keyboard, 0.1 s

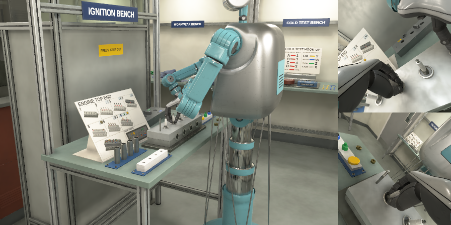R 101 466 1784, 0 100 0, 96 0 -26, 6, tips 15 36 124, 24 59 126, 6 54 125. L 23 466 1639, 0 100 0, 95 0 -30, 7, tips 16 -35 125, 24 -55 125, 7 -57 125. Base. Camera 572, 0 25 97, 100 0 0

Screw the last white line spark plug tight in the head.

R> e12 x6 thumb 0 2 0 L> d1 s1 e11 x7 thumb 0 -1 0
